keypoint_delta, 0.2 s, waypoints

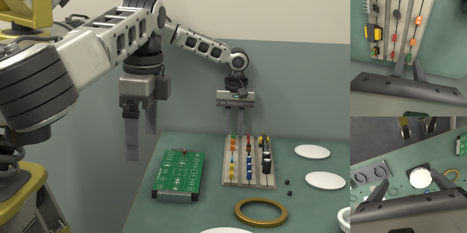R -49 341 850, 0 100 0, 20 0 98, 110. L 186 565 1516, 0 100 0, -99 0 12, 24. Base. Camera 1411, 1 33 94, 100 -2 0

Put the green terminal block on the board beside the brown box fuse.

L500502500 B500500500
